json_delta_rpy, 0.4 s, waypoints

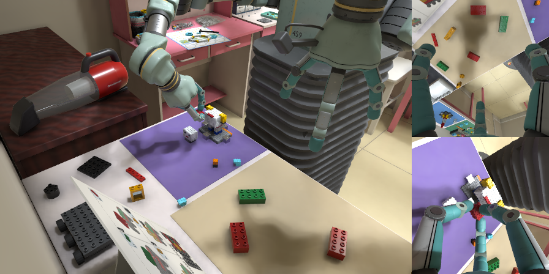R 448 -66 112, -61 -9 -78, -50 82 29, 18, tips 0 -22 146, 6 3 145, -19 12 147. L 471 325 320, 0 0 -100, 0 -100 0, 142, tips 0 82 147, 71 -41 147, -71 -41 147. Base. Camera 860 542 577, -47 -64 -61, -82 57 2

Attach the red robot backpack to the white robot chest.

{"right": {"position": {"x": -31.0, "y": 7.0, "z": -1.7}, "rotation": {"roll": 1.1, "pitch": 2.3, "yaw": 4.3}, "grip": 0.02, "thumb": {"thumb_x": 0.0, "thumb_y": 3.6, "thumb_z": -1.3}, "index": {"index_x": -1.0, "index_y": 1.0, "index_z": -1.0}, "middle": {"middle_x": 3.4, "middle_y": -4.5, "middle_z": -1.9}}, "left": {"position": {"x": -0.2, "y": -0.6, "z": 0.3}, "rotation": {"roll": 0.1, "pitch": -0.1, "yaw": 0.0}}}
